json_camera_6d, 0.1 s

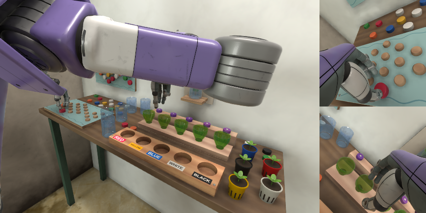R -4 -16 655, -4 93 36, 33 -33 88, 41, tips 15 19 124, 24 75 125, 6 75 125, -10 40 66. L -531 -6 896, -4 93 36, -7 36 -93, 32, tips 15 -24 124, 24 -70 125, 7 -70 125, -10 -42 58. Base. Camera 1189, 4 -93 -36
{"right": {"position": [-0.004, -0.016, 0.655], "rotation": [-0.942, -0.155, 0.296, 0.332, -0.333, 0.883], "gripper": 0.041, "thumb": [0.015, 0.019, 0.124], "index": [0.024, 0.075, 0.125], "middle": [0.006, 0.075, 0.125], "ring": [-0.010, 0.040, 0.066]}, "left": {"position": [-0.531, -0.006, 0.896], "rotation": [0.997, 0.066, -0.051, -0.071, 0.358, -0.931], "gripper": 0.032, "thumb": [0.015, -0.024, 0.124], "index": [0.024, -0.070, 0.125], "middle": [0.007, -0.070, 0.125], "ring": [-0.010, -0.042, 0.058]}, "base": [0.000, 0.000, 0.000]}

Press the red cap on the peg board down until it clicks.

{"right": {"position": [-0.004, -0.016, 0.655], "rotation": [-0.943, -0.155, 0.296, 0.332, -0.332, 0.883], "gripper": 0.041, "thumb": [0.015, 0.020, 0.124], "index": [0.024, 0.075, 0.125], "middle": [0.007, 0.075, 0.125], "ring": [-0.010, 0.040, 0.066]}, "left": {"position": [-0.529, -0.006, 0.909], "rotation": [0.997, 0.065, -0.051, -0.071, 0.358, -0.931], "gripper": 0.032, "thumb": [0.015, -0.024, 0.124], "index": [0.024, -0.070, 0.125], "middle": [0.006, -0.071, 0.125], "ring": [-0.010, -0.040, 0.064]}, "base": [0.000, 0.000, 0.000]}
